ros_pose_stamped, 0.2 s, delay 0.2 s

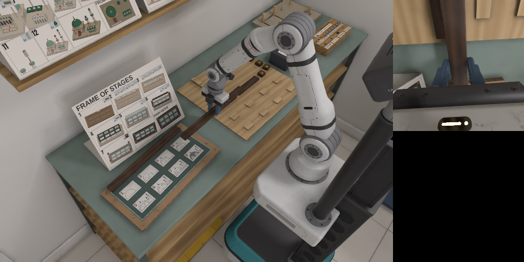R 508 43 87, 0 -1 -100, -100 -3 0, 32. Base. Camera -80 797 1129, 42 -46 -78, -72 -69 2
pose: {position: {x: 0.5081, y: 0.0425, z: 0.0869}, orientation: {x: 0.719, y: -0.695, z: 0.004, w: 0.002}}
gripper: {position: 0.0316}
base: {forward: 0.0000, left: 0.0000, turn_left: 0.000}

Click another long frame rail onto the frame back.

pose: {position: {x: 0.4604, y: 0.1650, z: 0.0882}, orientation: {x: 0.725, y: -0.689, z: 0.000, w: -0.003}}
gripper: {position: 0.0186}
base: {forward: -0.0001, left: 0.0000, turn_left: 0.000}
